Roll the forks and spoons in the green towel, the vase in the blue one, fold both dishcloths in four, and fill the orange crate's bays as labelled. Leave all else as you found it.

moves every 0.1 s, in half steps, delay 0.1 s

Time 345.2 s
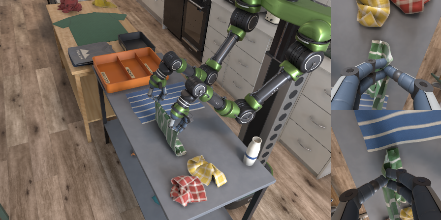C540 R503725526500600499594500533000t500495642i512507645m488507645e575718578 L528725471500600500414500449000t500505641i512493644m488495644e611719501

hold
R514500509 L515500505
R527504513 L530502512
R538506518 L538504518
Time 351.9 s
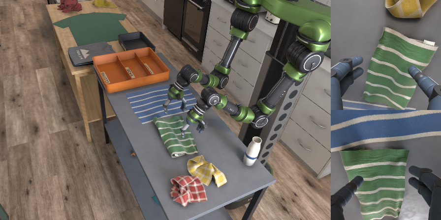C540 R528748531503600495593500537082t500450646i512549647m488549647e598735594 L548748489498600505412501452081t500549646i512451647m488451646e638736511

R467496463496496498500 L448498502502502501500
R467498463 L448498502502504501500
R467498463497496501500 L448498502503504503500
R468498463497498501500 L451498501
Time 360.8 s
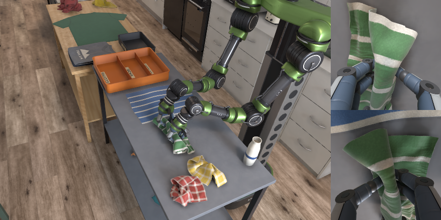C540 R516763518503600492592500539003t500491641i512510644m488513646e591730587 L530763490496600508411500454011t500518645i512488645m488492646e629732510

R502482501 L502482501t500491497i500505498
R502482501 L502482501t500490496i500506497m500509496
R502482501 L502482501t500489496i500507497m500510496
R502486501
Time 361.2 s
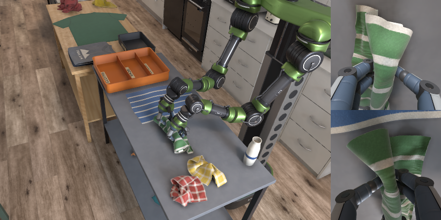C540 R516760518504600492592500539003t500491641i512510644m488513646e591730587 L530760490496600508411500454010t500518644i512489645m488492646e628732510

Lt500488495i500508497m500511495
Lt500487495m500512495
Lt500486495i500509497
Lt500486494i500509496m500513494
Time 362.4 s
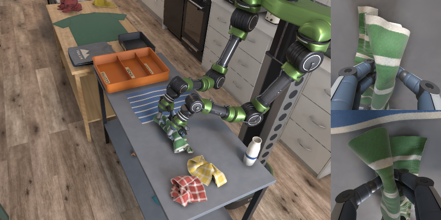C540 R516759518504600492592500539003t500491641i512510644m488513645e590730586 L530759490497600508411501454009t500518644i512491645m488493646e628731510

Lt500478490
L502498501i500514494m500518491
Lt500477489
Lt500476488i500515493m500519490
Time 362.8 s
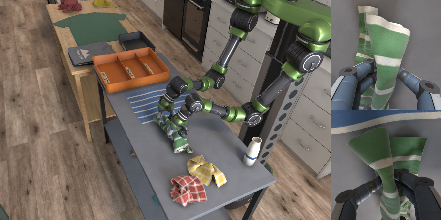C540 R516759518504600492592500539003t500491641i512510644m488513645e590730586 L529759490497600508411501454009t500518645i512491644m488493646e627731510

Lm500519491
hold
hold
hold
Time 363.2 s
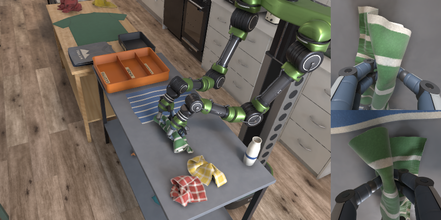C540 R516759518504600492592500539003t500491641i512510644m488513645e590730586 L529759490497600508411501454009t500518645i512491644m488493645e627731510

hold
hold
hold
hold
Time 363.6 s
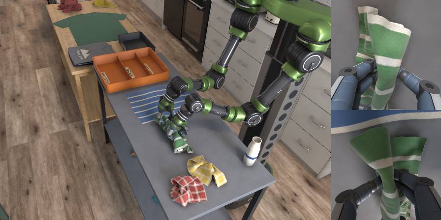C540 R516759518504600492592500539003t500491641i512510644m488513645e590730586 L529759490497600508411501454009t500518645i512491644m488493645e627731510

hold
R495488497497500505500 L496488498497500505500
R489480495496500509500 L489480495496500509500
R484472492494502513500 L484472492494500513500
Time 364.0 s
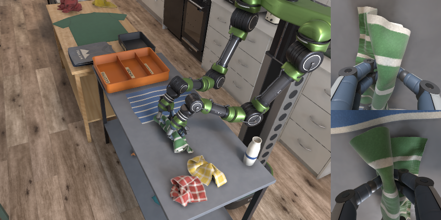C540 R516758518503600491592501539003t500491641i512510644m488513645e590730586 L529758490496600507411500454009t500518645i512491644m488493645e627731510

R482470492494502513500 L482472492493500515500
R482470492494502513500 L482472492493500515500
R482470492494502513500 L482472492493500515500
R482470492494502513500t500517492 L481470493493498515500
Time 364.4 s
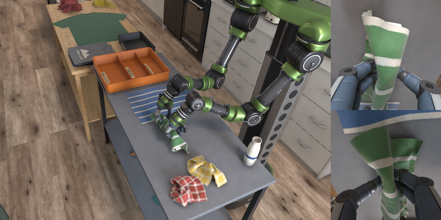C540 R512754516495599488592509538003t500491641i512510644m488513645e590729586 L525754488488599504412491454008t500518644i512491644m488493646e627731510

R483470490494500513500 L481470493493498515500
R481472489494500513500 L481472493493500515500
R479474488493502515500t500517491 L477476492493500515500
R474478486492502516500i500484493 L472478489492498518500
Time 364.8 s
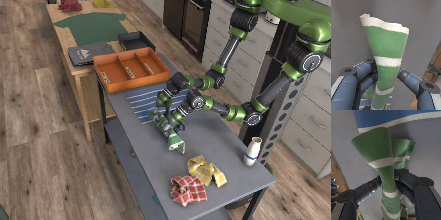C540 R508749514487598485591518538003t500491642i512510644m488513645e590729585 L521749486480598500413483454009t500518644i512491644m488493646e626731510

R469480486489502519500m500482492 L468482488491498520500
R465484481488502521500 L463484485490498522500
R463488481488502521500 L461488484489498524500
R461488480490502522500 L457488482489498524500
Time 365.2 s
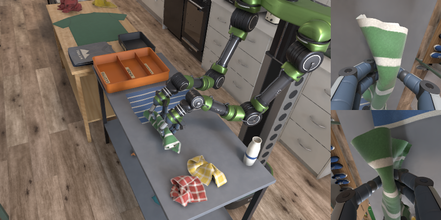C540 R502746511476595480589530535003t500491642i512510645m488513646e589729585 L515746483470595495416471454009t500518644i512491644m488493646e626730509

R461488480490502522500 L457490482489498524500
R459488479489502524500 L457488482487498523500
R459490479489502524500 L457490482487498523500
R461490480487502523500 L457490482488498525500
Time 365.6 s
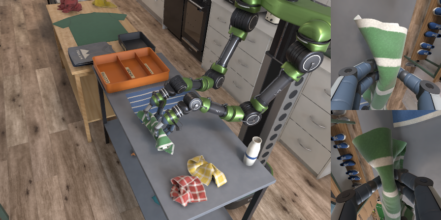C540 R494744508463590475584543532003t500491642i512509644m488513646e589728585 L507744479458590489421458455009t500518645i512491644m488493646e625730509

R461488480487502523500 L457490482488500525500
R461488480487502523500 L459490483488498525500
R459488479487502523500 L457490482488498525500
R459490479490502522500 L457490482489498524500
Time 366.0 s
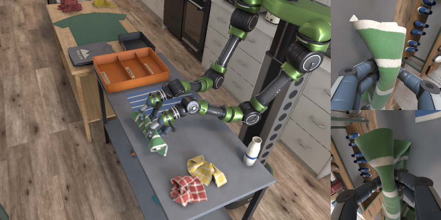C540 R486742504452582469578556527003t500491642i512509645m488513646e588728584 L499742475446582483429444457009t500518645i512491644m488493646e624729509

R461490480490502522500 L459490483489498524500
R474492486 L472492489
hold
R499494497497500503500
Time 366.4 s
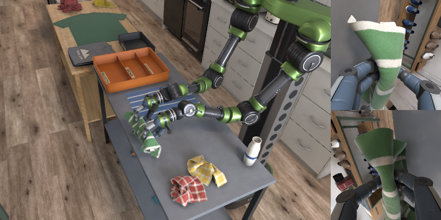C540 R479741501443575466572566524003t500491642i512509645m488513646e586726583 L492741472438575478436435460009t500518645i512491644m488493646e622728509

L501496503498500504500
hold
hold
hold
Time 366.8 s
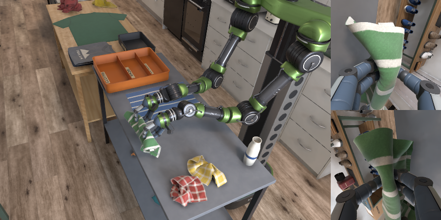C540 R479741501442574466571566523003t500491642i512509645m488513646e586726583 L492741472437575478436434460009t500518645i512491644m488493646e622728508

hold
hold
hold
hold
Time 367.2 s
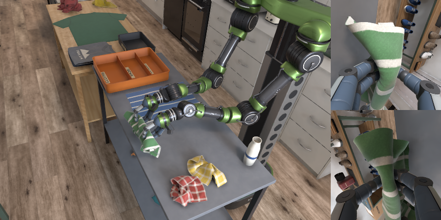C540 R479741501442574466571566523003t500491642i512509645m488513646e586726583 L492741472437574478436434460009t500518645i512491644m488493646e622728508

hold
hold
hold
hold
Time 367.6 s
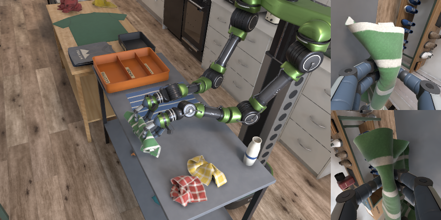C540 R479741501442574466571566523003t500491642i512509645m488513646e586726583 L492741472437574478436434460009t500518645i512491644m488493646e622728508

R504498502 L503500503
R507506503 L506508505
R511516505 L510518507
R514524504 L512524508
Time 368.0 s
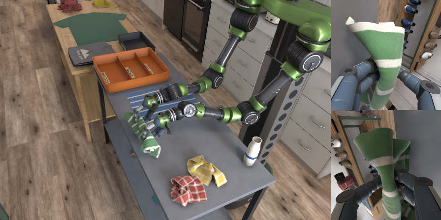C540 R479742501442574465571566523003t500491642i512509645m488513646e586726583 L493742473437574478436434460009t500518645i512491644m488493646e622728509

R514526504 L512526508
R515526505501500498500 L514526509500500500500
R516526508502500496500 L515528509499500497500
R521526507503500493500 L519526511501500494500
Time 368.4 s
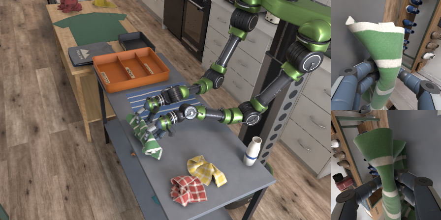C540 R481746502443574466571566524003t500491642i512509645m488513646e588728584 L494747473437575478436435460009t500518645i512491644m488493646e625730509

R524524509504500491500 L521526512504500491500
R526524510506498487500 L523524513506502487500
R527524513506498483500 L526524514507502485500
R527524513507498481500 L526524514507502485500i500514494
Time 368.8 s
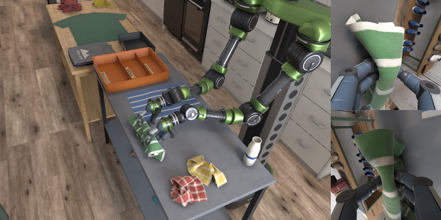C540 R485751503447579468575561526003t500491642i512509645m488513646e589729585 L498751475442579481431440458009t500518645i512492644m488493646e626731510

R530522512508498482500 L528524515508502484500
R530522512508498484500 L528524515508502484500
R530524512508498484500 L528524515508502484500
R528524511508498482500 L528524515508502484500
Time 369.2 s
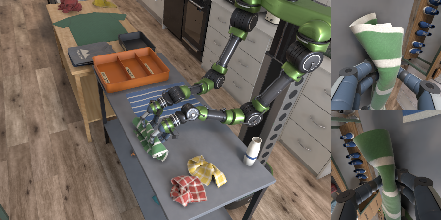C540 R490756506456585471581551530003t500492641i512509645m488513646e590729586 L503756477451586485425450456008t500518645i512492644m488493646e627731510

R527520513508498482500 L526522514508502482500
R525516512509500480500 L526518514508502482500
R525514512509500480500 L525514514508502482500
R524512509509498480500 L525512514508502482500
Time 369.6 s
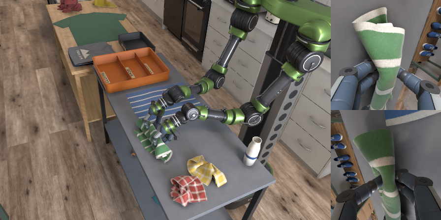C540 R494760508467591476586540533003t500492641i512509645m488513646e590729586 L507760479461591490420461455008t500518645i512492644m488493646e627731510

R524510509507498479500 L523510513509502480500
R524508509508498477500 L523508513509502480500
R524508511510498478500 L523508513509504480500
R524510511510498478500 L523508513509504480500
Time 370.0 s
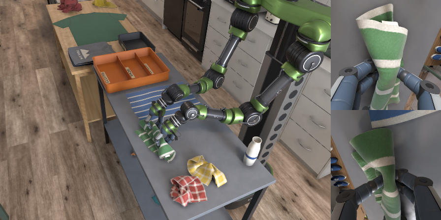C540 R498762509479596481589527535003t500492641i512509645m488513646e589728585 L511762481472596496416473454008t500518645i512492644m488493646e626730509

R524510511510498478500 L522508515509502480500
R522508510510498478500 L521508512509502480500
R521508507510498478500 L521510512509502480500
R515508505509498480500 L515514509512504479500
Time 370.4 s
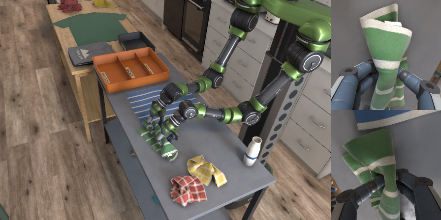C540 R502764511491599486592513538002t500492641i512510645m488513646e586727584 L515763483483599501413486454008t500518645i512492644m488493646e623729508

R512506503509498480500 L512516508513504477500
R505504503510498478500 L508518506511502476500
R504504500510498478500 L508520506511502476500
R502502501510498478500 L506520505511502476500
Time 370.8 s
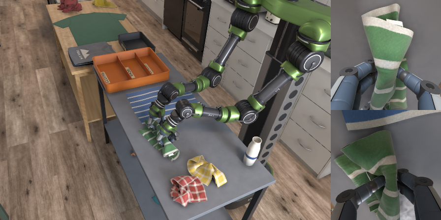C540 R504765512503600492592500539002t500492641i512510645m488513646e582723581 L516764484495600507411499454008t500518644i512492644m488493646e618725507

R503502499510498478500 L505512504511502476500
R502502501510498478500 L506512505511502476500
R502502501510498478500 L506512505513502477500
R502502501510498478500 L506512505513504477500
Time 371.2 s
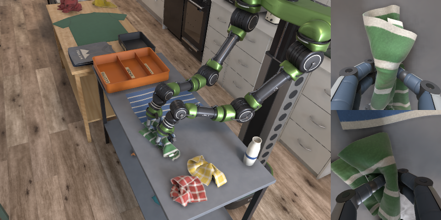C540 R504765512516599498591486540002t500492641i512510645m488513646e577718577 L517764484508599513411513455008t500517644i512492644m488493646e612721504

R504504500509498480500 L506514505512504479500
R504504500505498485500 L506512505508502484500
hold
hold
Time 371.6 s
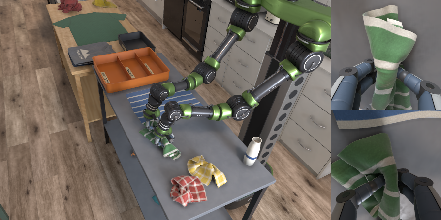C540 R504766512526596503588475540002t500492641i512510645m488513646e571712574 L517765484519597518413525457008t500517644i512492644m488492646e606715502

R504500502500500500500
hold
hold
hold
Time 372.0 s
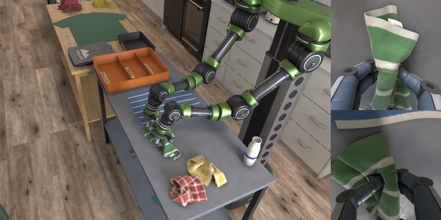C540 R504766512527596503588474540002t500492641i512510645m488513646e571711574 L517765484520596518413526458008t500517644i512491644m488492646e605714502

hold
hold
hold
hold
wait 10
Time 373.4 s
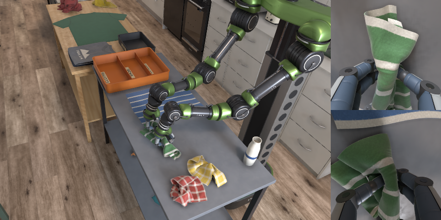C540 R504766512527596503588474540002t500492641i512510645m488513646e571712574 L517765484520596518413526458008t500517644i512491644m488492646e605714502

hold
hold
hold
hold
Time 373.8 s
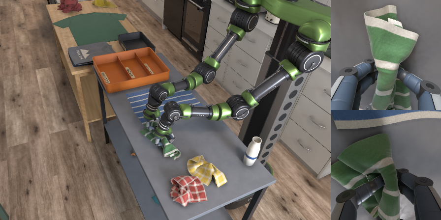C540 R504766512527596503588474540002t500492641i512510645m488513646e571712574 L517765484520596518413526458008t500517644i512491644m488492647e605714502

hold
hold
hold
hold
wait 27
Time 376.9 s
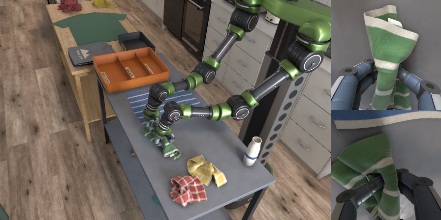C540 R504766512527596503588474540002t500492641i512510645m488513646e571712574 L517765484520596518413526458008t500517644i512491644m488492647e605714502

R501498498t500515493i500484493 L504506502t500477490i500514494m500519490
R499498497t500508497i500491496m500489495 L502502501t500484494i500507497m500511494
R497496497t500496502i500501499m500499499 L500500500t500495500i500497501m500498499
R495496496t500488504i500508501m500506501 L497498501t500503502i500490502m500489500
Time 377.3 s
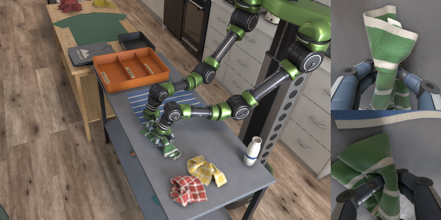C540 R504766512527596503588474540003t500492641i512510645m488513646e571711574 L517765484520596518413526458009t500516644i512490645m488491646e605714502

R495496497t500485504i500511501m500508501 L497496501t500506502i500489502m500488500
R494496499499500502500t500487504i500509502m500508501 L496496498499500502500i500491501m500489500
R496496500498500504500t500485503i500508501m500507501 L496496498498500504500t500507500i500493500m500492500
R496498498t500488501m500504500 L497496497498500504500m500496500
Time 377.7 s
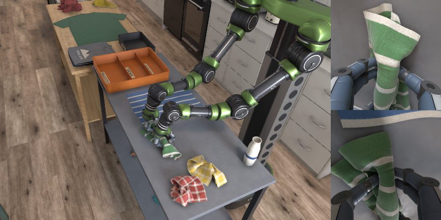C540 R502765511526596503588475540024t500479645i512520647m488520647e570710573 L516765484520596518413526458026t500522646i512479647m488479646e604713502

R496498498498500504500i500505500m500505500 L496496498498500504500t500505500i500496500m500496500
R496496498498500504500 L496498498498500504500t500504500i500496500m500496500
R496496500498500504500t500495500i500505500m500505500 L496498498497500505500t500504500i500495500m500495500
R496496500498502504500t500494500i500505500m500505500 L496498498t500503500m500496500
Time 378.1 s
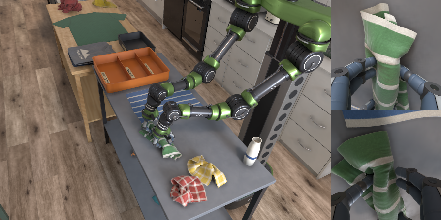C540 R502765511524597502589477540039t500470646i512525647m488526647e570710573 L515764483518597517413524457036t500528646i512474646m488474646e604713502

R496498500498502504500t500497500i500505500m500505500 L496496498498500504500t500504500i500495500m500495500
R496498498498500504500i500505500m500505500 L496496498498500504500t500504500i500496500m500496500
R496496498498500504500t500499500i500505500m500504500 L496496498498500504500t500505500i500495500m500495500
R496496498498500504500t500498500i500505500m500505500 L496498498498500504500
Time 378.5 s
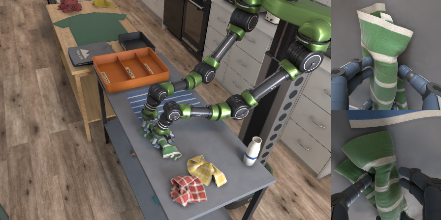C540 R500765510522597501589479540049t500466646i512531647m488531647e570710573 L514764483515597516412521457046t500532646i512469646m488469647e605714502

R496496498497500505500t500497500i500505500m500505500 L496498498498498504500t500505500i500495500m500495500
R496496498t500497500 L496498498498498504500
R496496498498500504500t500496500i500504500m500505500 L496496498498500504500t500505500i500495500m500495500
R496496498498500504500 L496496498498500504500i500496500
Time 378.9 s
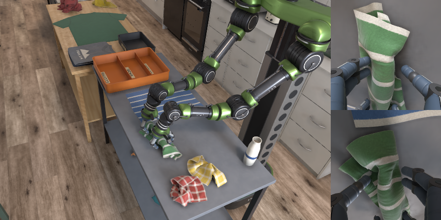C540 R499764510520598500590482540056t500463646i512536647m488536647e570711573 L512764482513598516412519456056t500537646i512464646m488464647e605714502

R496498500498500504500t500495500i500505500m500505500 L496496498498500504500t500505500i500494500m500495500
R496498500498500504500 L496498498497500505500i500496500
R496496498498502504500t500494500i500506500m500505500 L496498498t500505500i500495500m500494500
R496496498498502504500t500496500 L496498498498500504500t500504500i500496500
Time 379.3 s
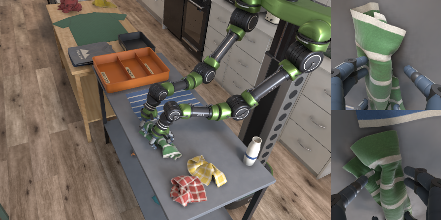C540 R498764509518598499590484541066t500458646i512541647m488541647e570711573 L511764481511598514411516456065t500542646i512459646m488460647e605714502

L498496499
R500498500499500502500
hold
L502498501
hold
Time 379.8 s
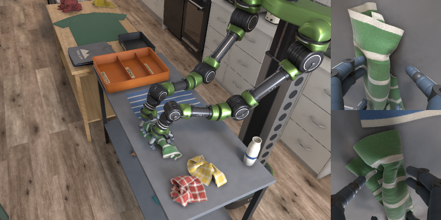C540 R497764509516599498591486540072t500455646i512544647m488544647e571711573 L511764481510599514411515456072t500545646i512456646m488456646e605714502

hold
R502494501 L502494501
R502486501e496484498 L502486501e496484498
R502470501e496468498 L502470501e496468498
R504454502e496454498 L502456501e496454498
R503442503e496446498 L504442502e496446498
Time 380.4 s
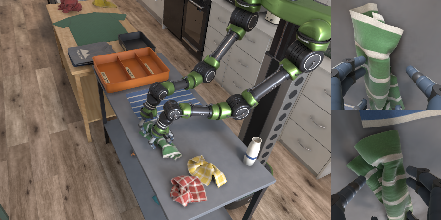C540 R497762509516599498591486540072t500455646i512544647m488544647e571709573 L511761481510599514411515456072t500545646i512456646m488456646e605712502

R503438503e496444498 L504438502e496444500
R502442501e495442497 L502442501e496444500
R502448501e495444496 L502448501e496446500
R502450501e497446497 L502450501e496446500
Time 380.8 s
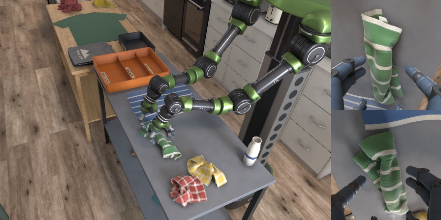C540 R497752509516599498591486540072t500455646i512544647m488544647e571700573 L511751481509599514411515456072t500545646i512456646m488456646e605703502

R502450501e496446498 L502448501e496446498
R502448501e496446498 L502448501e496446498
R504450502e496446498 L504450502e496446498
R504450502e496444498 L504450502e496446498
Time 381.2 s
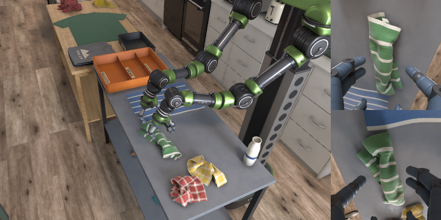C540 R497743509516599498591486540072t500455646i512544647m488544647e571692573 L511742481510599514411515456072t500545646i512456646m488456646e605695502

R503450503e496444498 L503450503e496444500
R501446503e495442497 L501446503e496444500
R501450503e495444497 L502450501e496444500
R502460501e496444498 L502460501e496446498
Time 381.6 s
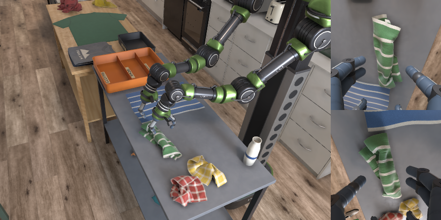C540 R497734509516599498591486540072t500455646i512544647m488544647e571683573 L511734481510599514411515456072t500545646i512456646m488456646e605686502

Re496460498 L502478501e496462498
R504490502
hold
R502496501 L502496501
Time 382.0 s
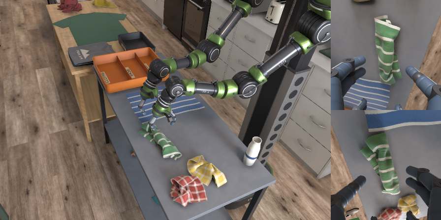C540 R497729509516599498591486540072t500455646i512544647m488544647e571676573 L511729481510599514411515456072t500545646i512456646m488456646e605679502

hold
hold
R520496523501500503500t500501500i500499500m500499500 L536498508489500499500t500502500i500498500m500498500
R539496544501502507500t500510500i500490500m500490500 L568500514479500497500t500510500i500490500m500490500
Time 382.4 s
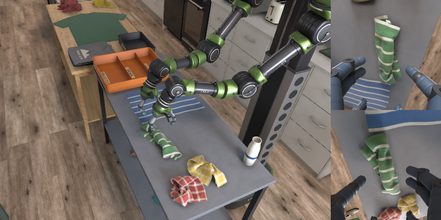C540 R497729509516599498591486540072t500455646i512544647m488544647e571676573 L511729481510599514411515456072t500545646i512456646m488456646e605679502

R553500562501502507500t500511500i500488500m500488500 L595504520474502495500t500513500i500487500m500487500
R556498565501502507500t500512500i500488500m500488500 L599502519472502494500
R556498565501502507500t500503499i500498499m500498499 L599504519472502494500
R555500563501502507500t500512497i500491498m500491498 L596506516470500493500
